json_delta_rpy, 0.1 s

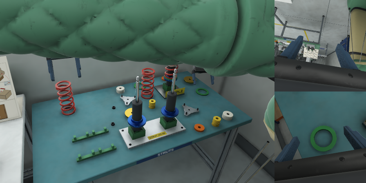R 801 -172 67, -68 18 -71, 25 97 0, 108. L 542 643 388, -71 0 -70, 0 -100 0, 80. Camera -136 605 744, 79 -27 -55, -31 -95 2

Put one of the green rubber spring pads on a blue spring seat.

{"right": {"position": {"x": -2.0, "y": 0.8, "z": -10.0}}}
